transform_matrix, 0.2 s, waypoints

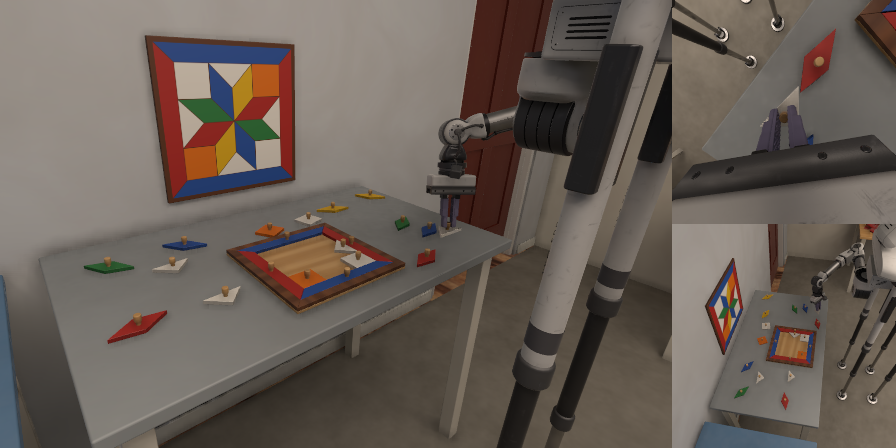R 473 -93 77, -17 12 -98, 59 81 -1, 12. Base. Camera -56 736 449, 70 -60 -38, -64 -77 3
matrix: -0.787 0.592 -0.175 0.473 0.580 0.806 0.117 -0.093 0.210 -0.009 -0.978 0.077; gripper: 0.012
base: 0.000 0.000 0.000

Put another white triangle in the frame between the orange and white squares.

matrix: -0.787 0.592 -0.176 0.486 0.579 0.806 0.121 -0.025 0.213 -0.006 -0.977 0.084; gripper: 0.000
